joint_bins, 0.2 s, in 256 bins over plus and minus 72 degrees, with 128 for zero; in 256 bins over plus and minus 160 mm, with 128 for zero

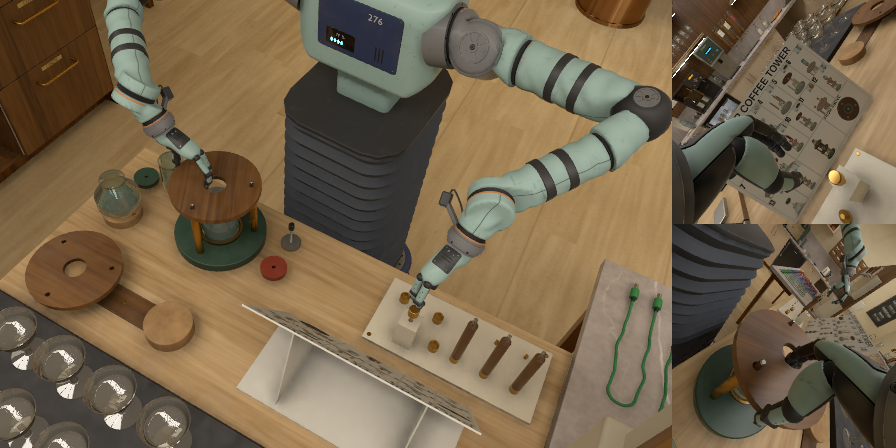R joints 48 69 -58 108 123 -63 -39, 399 -197 176, 1 2 -100, -3 100 2, 68, tips 13 0 105, 17 80 105, 4 82 105. L joints 38 98 -52 123 73 -43 54, 421 357 231, 0 0 -100, -98 21 0, 30, tips 10 -18 104, 17 -61 106, 3 -61 105. Torso joints 309. Base. Camera 1005 438 1115, -56 -26 -79, -51 85 8

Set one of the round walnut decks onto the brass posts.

128 128 128 128 128 128 128 178 123 99 132 128 147 129 128 147 128 128 128 128 128 128 128 128 95 128 128 128 128 128 128 128 128 128 128 128 128 128
